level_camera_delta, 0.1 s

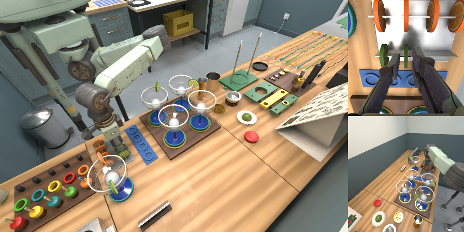R -246 543 345, -1 100 0, -59 0 81, 21. Base. Camera 605, -3 74 67, 100 5 0

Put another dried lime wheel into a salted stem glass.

R501502500500500500500
